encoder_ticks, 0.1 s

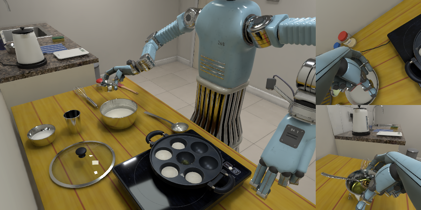R joints 12 60 -35 125 -5 -100 146, 454 -380 918, 62 10 -78, 14 -99 -2, 83, tips 16 35 127, 27 137 127, 7 132 127, -10 65 58, -22 62 51. L joints 60 100 -67 84 102 -61 9, 461 520 1038, -47 -8 -88, -87 -15 47, 50, tips 14 -59 129, 25 -126 128, 7 -126 128, -10 -63 64, -21 -62 56. Torso joints 443. Camera 902 665 1458, -51 -69 -52, -81 59 0
2188,2729,1646,3471,1992,905,3709,83,16,35,127,27,137,127,7,132,127,-10,65,58,-22,62,51,2733,3189,1286,3001,3206,1359,2151,50,14,-59,129,25,-126,128,7,-126,128,-10,-63,64,-21,-62,56,443

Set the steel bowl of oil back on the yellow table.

2167,2715,1666,3427,1989,892,3735,68,17,45,129,26,127,127,7,124,126,-10,65,57,-21,62,51,2733,3189,1286,3001,3205,1359,2151,50,14,-60,129,25,-126,128,7,-126,128,-10,-63,65,-21,-61,57,443
